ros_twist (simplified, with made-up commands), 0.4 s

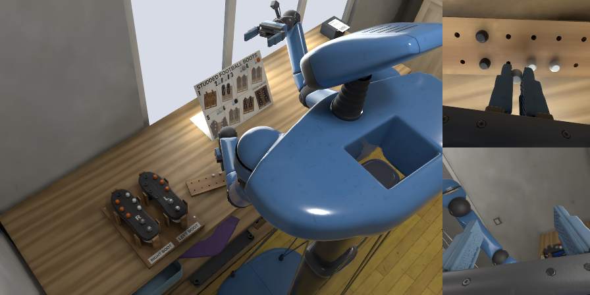R 565 -167 1445, -26 96 13, 93 29 -24, 94. L 486 3 863, 0 0 -100, 37 93 0, 15. Base. Camera -356 683 2388, 49 -38 -79, -57 -82 4

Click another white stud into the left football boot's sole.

right_twist: {linear: {x: 0.000, y: 0.000, z: 0.000}, angular: {x: 0.00, y: 0.00, z: 0.00}}
right_gripper: {position: 0.094}
left_twist: {linear: {x: 0.038, y: 0.169, z: 0.092}, angular: {x: 0.00, y: 0.01, z: 0.30}}
left_gripper: {position: 0.000}
cmd_vel: {linear: {x: 0.000, y: 0.000}, angular: {z: 0.000}}
